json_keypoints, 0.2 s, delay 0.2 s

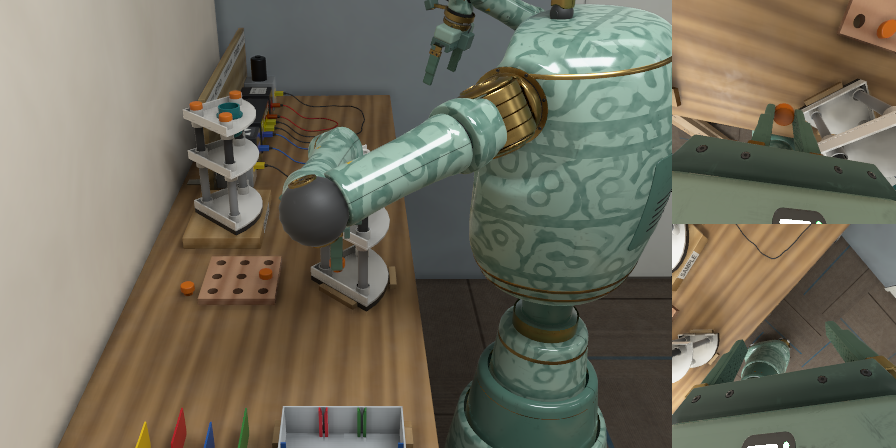R 419 -309 337, 27 0 -96, 0 -100 0, 110. L 310 277 159, 1 0 -100, 57 -82 0, 26. Base. Camera -344 1190 850, 51 -71 -48, -82 -58 -2
{"right": {"points": [386.2, -308.6, 452.9, 418.4, -244.0, 337.1, 418.8, -374.0, 337.7]}, "left": {"points": [309.3, 276.4, 279.5, 323.3, 257.9, 159.5, 296.9, 295.4, 159.4]}, "base": [0.0, 0.0, 0.000]}

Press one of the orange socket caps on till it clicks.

{"right": {"points": [386.3, -308.8, 452.9, 418.4, -244.3, 337.1, 418.8, -374.2, 337.7]}, "left": {"points": [314.4, 258.8, 380.8, 325.1, 244.2, 260.8, 304.2, 274.0, 260.8]}, "base": [0.1, -0.1, 0.000]}
